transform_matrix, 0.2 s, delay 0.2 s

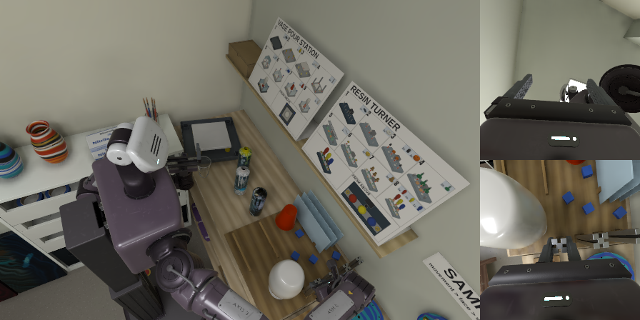R 503 -401 154, 5 42 -91, 99 -11 0, 24. L 230 184 429, 0 0 100, -95 32 0, 110. Base. Camera 47 -446 1174, 37 51 -78, 87 -48 9
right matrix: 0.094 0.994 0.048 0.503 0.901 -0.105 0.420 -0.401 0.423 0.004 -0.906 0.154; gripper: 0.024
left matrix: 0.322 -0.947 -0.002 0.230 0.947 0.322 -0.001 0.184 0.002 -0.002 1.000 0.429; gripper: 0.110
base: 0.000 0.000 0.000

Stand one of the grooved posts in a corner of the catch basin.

right matrix: 0.094 0.994 0.049 0.503 0.902 -0.106 0.418 -0.402 0.421 0.005 -0.907 0.185; gripper: 0.000
left matrix: 0.322 -0.947 -0.003 0.230 0.947 0.322 0.000 0.184 0.001 -0.003 1.000 0.429
